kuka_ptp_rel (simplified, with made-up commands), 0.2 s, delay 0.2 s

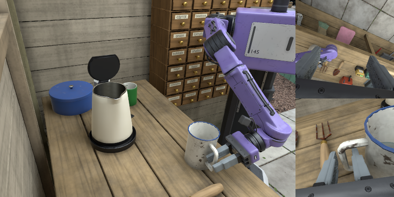R joints 91 -3 44 61 23 110 97, 643 -161 868, 51 -76 -41, -83 -56 1, 30. L joints 152 55 70 118 -16 -110 65, 379 163 1220, 21 -13 -97, 53 85 0, 94. Torso joints 751. Camera 1189 -200 1360, -83 -27 -48, -33 95 3

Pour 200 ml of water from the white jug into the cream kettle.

R: PTP_REL {A1 0.01, A2 0.00, A3 -0.04, A4 0.10, A5 -0.12, A6 0.03, A7 0.29}
R: GRIP(2.6)
